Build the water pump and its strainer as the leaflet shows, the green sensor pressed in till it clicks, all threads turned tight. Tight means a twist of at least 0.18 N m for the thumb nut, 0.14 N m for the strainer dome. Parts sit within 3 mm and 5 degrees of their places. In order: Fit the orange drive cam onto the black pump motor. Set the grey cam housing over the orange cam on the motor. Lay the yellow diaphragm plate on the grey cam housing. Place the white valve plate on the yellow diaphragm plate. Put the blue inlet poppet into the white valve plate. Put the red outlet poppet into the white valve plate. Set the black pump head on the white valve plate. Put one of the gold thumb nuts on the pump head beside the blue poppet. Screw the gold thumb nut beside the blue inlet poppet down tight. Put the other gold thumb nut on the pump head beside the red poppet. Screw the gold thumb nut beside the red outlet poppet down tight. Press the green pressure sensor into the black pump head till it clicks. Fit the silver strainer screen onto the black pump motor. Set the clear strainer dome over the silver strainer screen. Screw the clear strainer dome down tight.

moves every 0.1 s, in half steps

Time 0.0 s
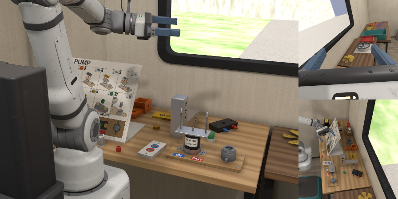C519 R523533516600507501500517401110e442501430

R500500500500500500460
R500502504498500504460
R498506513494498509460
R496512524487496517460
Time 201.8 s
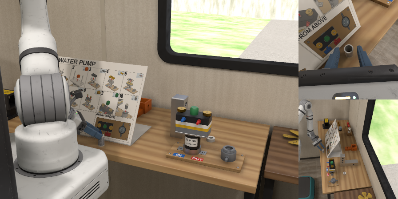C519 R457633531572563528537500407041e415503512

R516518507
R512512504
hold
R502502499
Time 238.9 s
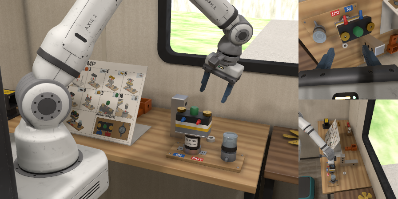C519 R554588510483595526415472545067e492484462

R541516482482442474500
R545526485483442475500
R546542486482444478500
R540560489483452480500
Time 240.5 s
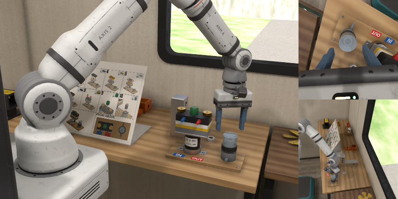C519 R568615504500600500401500488067e504497471

R501526490
R502520492
R500516493
R500512496
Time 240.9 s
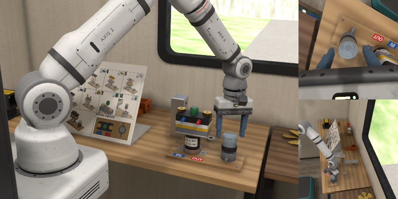C519 R568620502500600500401500488067e506499471

R501506497
hold
hold
hold
R498500501500500500468
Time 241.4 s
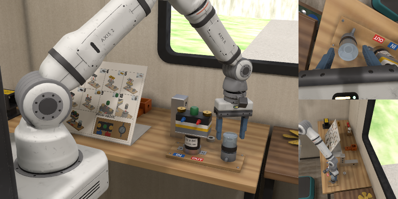C519 R568621502500600500401500488067e506500471

hold
hold
hold
hold
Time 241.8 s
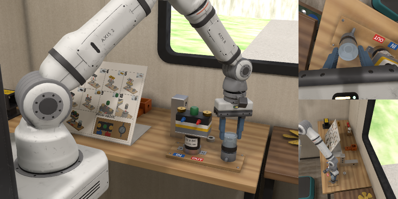C519 R568621502500600500401500488045e506500471

hold
hold
hold
R499500498500546500500
R499500498500592500500
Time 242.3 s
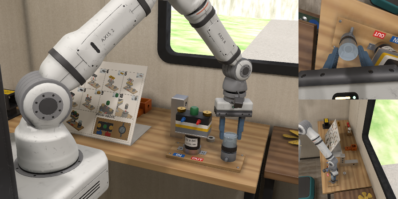C519 R568621502500600500401500511045e506500471

R499500498500608500500
R499500498500608500500
R499500498500608500500
R499500498498610501500
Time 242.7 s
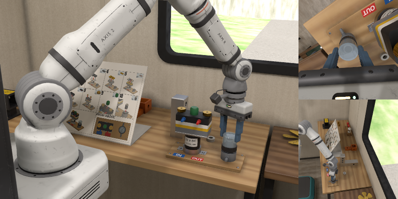C519 R568621502500600500440500580045e506500471

R499500498498610501500
R499500498498610501500
R499500498498610501500
R499500498498610501500
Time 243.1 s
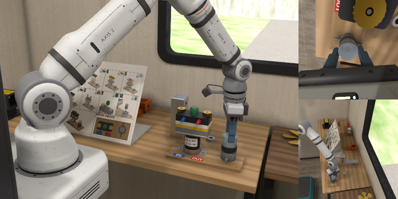C519 R568621502500600500519500598045e506500471

R499500498498608501500
R499500498498608501500
R499500498498610501500
R499500498498610501500
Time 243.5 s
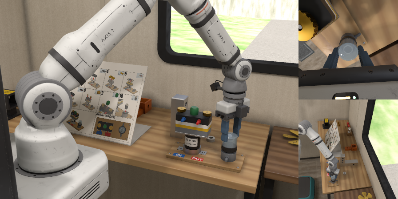C519 R568622502501600500585499552045e506500471

R499500498498610501500
R499500498498610501500
R499500498499610503500
R499500498499608503500
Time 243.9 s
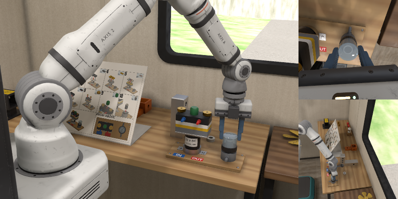C519 R568622502501600500596499473045e506500471

R499500498499608503500
R499500498501602502510
R499500498501564502509
R499500498499524503500
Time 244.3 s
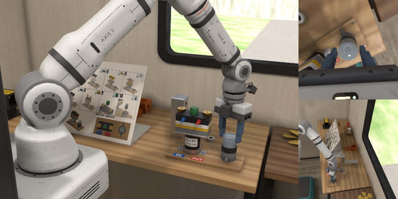C519 R568622502500600500565500424055e506500471

R500498500
R501498502500490500500
R500498500502450499500
R500500500500406500500
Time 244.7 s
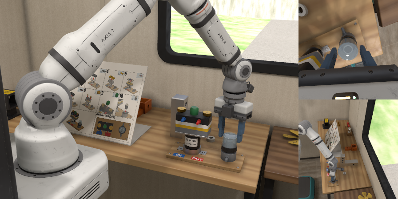C519 R568622502500600500582500442054e506500471

R500500500500386500500
R500500500500382500500
R500500500500382500500
R500500500501382502500
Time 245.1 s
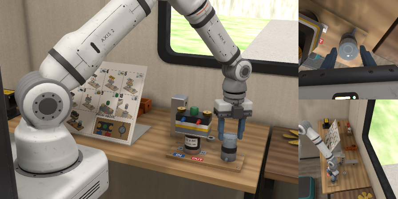C519 R568622502500600500596500527054e506500471

R500500500501382502500
R500498500500382500500
R500498500500382500500
R500500500500382500500
